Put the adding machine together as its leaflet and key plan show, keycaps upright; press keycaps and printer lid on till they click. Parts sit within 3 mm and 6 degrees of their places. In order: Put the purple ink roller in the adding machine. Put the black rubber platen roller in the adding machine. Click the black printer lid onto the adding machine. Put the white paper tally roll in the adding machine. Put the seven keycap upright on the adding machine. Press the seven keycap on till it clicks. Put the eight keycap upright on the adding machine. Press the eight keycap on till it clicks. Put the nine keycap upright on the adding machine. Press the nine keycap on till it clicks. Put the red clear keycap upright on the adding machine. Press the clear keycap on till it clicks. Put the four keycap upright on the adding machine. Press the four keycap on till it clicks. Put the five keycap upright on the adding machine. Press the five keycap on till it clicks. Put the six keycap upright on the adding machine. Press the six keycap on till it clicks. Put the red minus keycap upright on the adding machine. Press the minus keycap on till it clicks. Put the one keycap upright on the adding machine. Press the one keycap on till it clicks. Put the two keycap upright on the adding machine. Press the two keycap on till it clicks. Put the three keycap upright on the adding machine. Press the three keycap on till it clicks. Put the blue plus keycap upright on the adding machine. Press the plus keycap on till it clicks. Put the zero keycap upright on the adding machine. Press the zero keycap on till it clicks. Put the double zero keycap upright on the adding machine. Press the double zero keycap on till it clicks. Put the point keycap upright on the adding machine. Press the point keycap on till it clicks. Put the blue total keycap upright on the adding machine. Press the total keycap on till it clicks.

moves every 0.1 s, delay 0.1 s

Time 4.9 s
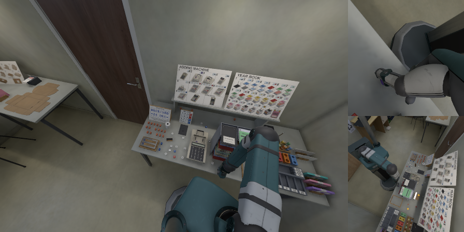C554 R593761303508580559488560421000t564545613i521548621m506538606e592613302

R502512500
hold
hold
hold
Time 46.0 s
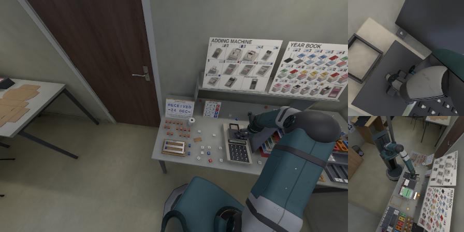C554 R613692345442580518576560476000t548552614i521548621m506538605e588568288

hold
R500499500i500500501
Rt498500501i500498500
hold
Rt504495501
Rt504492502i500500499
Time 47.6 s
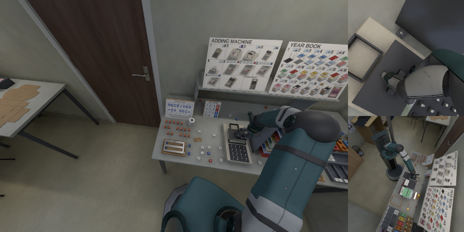C554 R613692345442580518576560476000t557549613i521548622m506538605e588568288

Rt503500499
Rt510502494i500498498
hold
R500498501
R500488501i499500499
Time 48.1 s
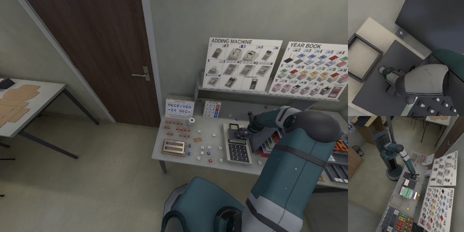C554 R613692345442580518576560476000t567551608i521546620m506538605e587568288

R500476501i499500500
R500467500t500499501i499501501
R500467499t498497503i500501501
R500478499t497495505
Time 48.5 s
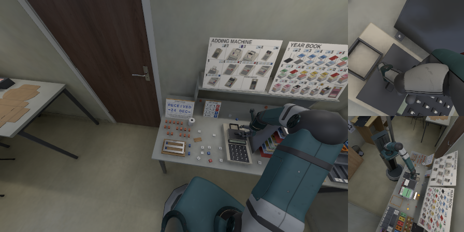C554 R613684345443580518576560476000t568551607i520547620m506538605e586563285

Ri501500500
Rt498497503
hold
R498499501500499500500t488494506i501517504m499519516
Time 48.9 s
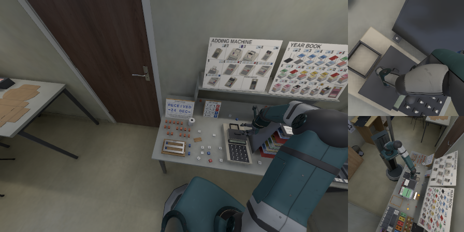C554 R613678345442580518576560476000t565546612i521547621m506538605e584560283

R487498505504497497500t461478512i500530504m499532518
R472497511510495494500t456462511i500536504m499544515
R455496517516492491500t466462506i500531501m500536507
R445496522521490490500m500523503
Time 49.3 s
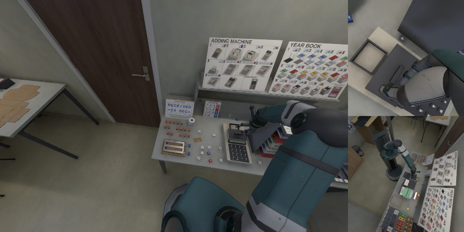C554 R606677348446581522580558485040t528520625i521579626m504573624e578556282

R440500524523488490500t491487499m500513501
R439505524524488492500
R439508525525488493500
R439510525525488494500
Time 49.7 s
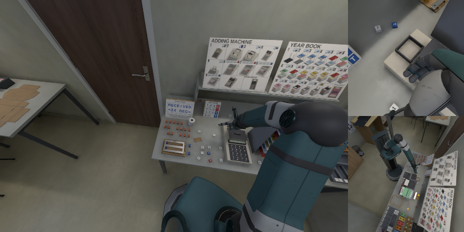C554 R586678357451579537587548513074t516502624i521592625m504591625e568552282

R440511525525488496500
R440513524525489497500
R442514523525489499500
R445515519524490500500
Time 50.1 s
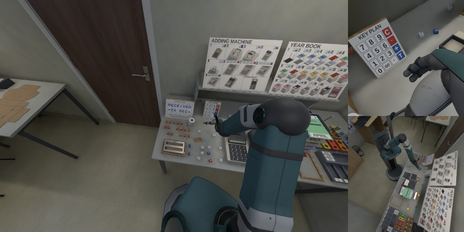C554 R562681369449567554585531542076t515501624i521592625m504592625e559559291

R453514515521492501500
R463512511517493501500
R474509508512495501500
R483506505508497501500
